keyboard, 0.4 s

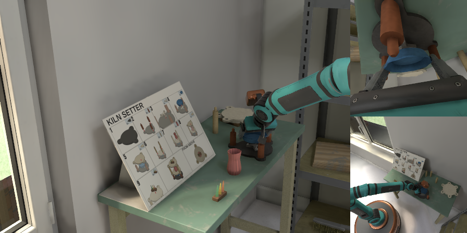R 283 725 1597, -10 75 65, -99 0 -15, 95. Camera 789, -1 37 93, 100 3 0

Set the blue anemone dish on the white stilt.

> d1 f14 x10
